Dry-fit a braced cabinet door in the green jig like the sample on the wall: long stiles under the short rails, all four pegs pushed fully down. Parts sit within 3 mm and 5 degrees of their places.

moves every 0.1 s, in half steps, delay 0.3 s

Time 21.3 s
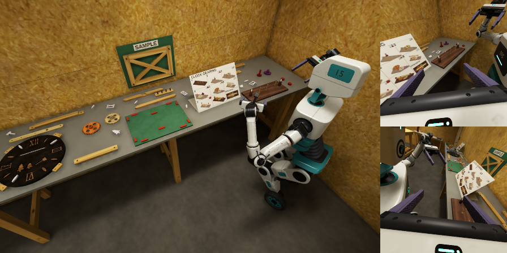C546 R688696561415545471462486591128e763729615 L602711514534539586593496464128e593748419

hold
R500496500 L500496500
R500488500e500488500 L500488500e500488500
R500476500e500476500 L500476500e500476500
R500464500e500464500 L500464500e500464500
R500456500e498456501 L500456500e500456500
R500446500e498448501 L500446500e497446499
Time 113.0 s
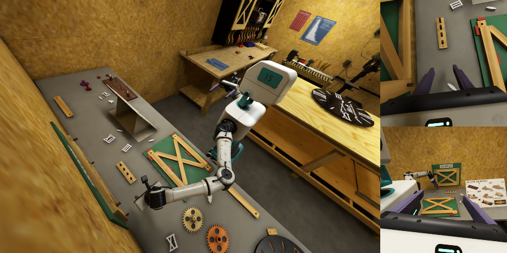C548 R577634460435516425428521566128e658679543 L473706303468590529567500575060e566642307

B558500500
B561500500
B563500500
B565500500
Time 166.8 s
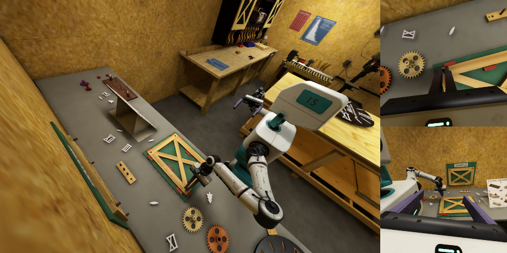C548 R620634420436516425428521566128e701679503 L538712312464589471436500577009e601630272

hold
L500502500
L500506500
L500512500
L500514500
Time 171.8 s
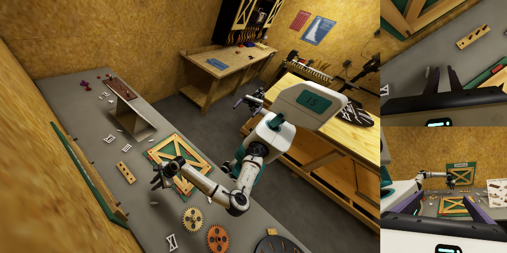C548 R620634420436516425428521566128e701679503 L487709312458590485466500594026e577641281

L454498499
hold
hold
hold
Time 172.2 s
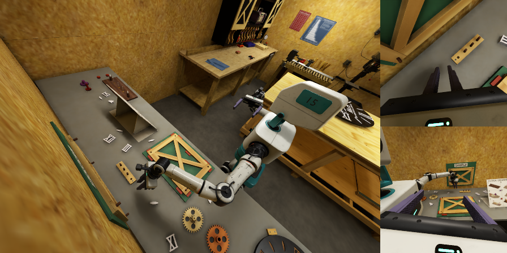C548 R620634420436516425428521566128e701679503 L466709312457590492479499598026e566649291

L498502500
hold
B504500500
B515500500
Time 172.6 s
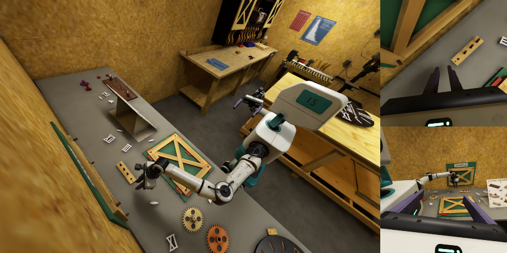C548 R620634420436516425428521566128e701679503 L466708311456589491479500598026e566649292

B531500500
B545500499
B551500499
B549500499
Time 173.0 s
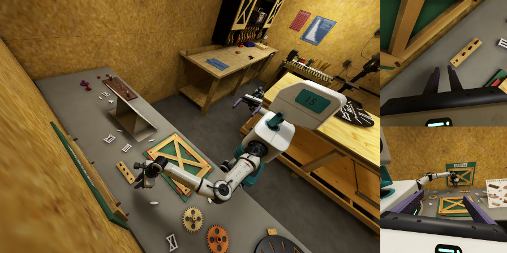C548 R617633423436516425428521566128e699679505 L463708314456589491479499598026e564649293

B541500500
B527500500
B511500500
hold
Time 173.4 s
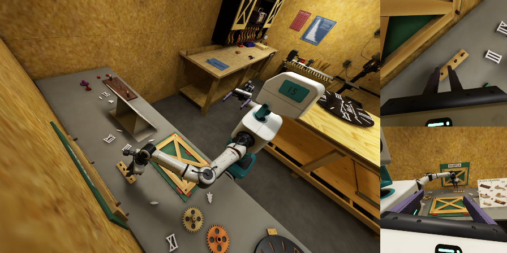C548 R601634438436516425428521566128e684679519 L446709330456589491480500598026e548649308

hold
L500500500500502500500
hold
hold
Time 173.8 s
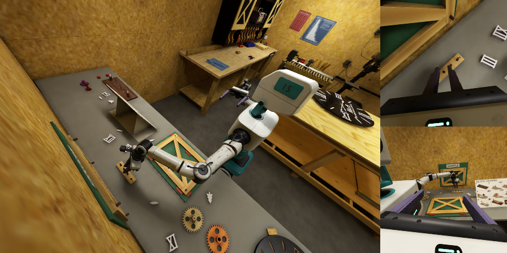C548 R598634441436516425428521566128e679679524 L443708333456589491479500598026e543650313

hold
L500514498
L502528498
L502532498
L500526498
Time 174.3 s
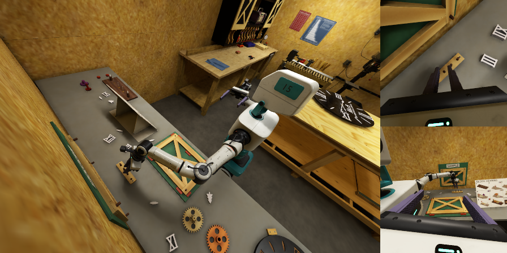C548 R598634441436516425428521566128e679679524 L443709333456589491480500598026e543649313

L500516500
hold
hold
hold
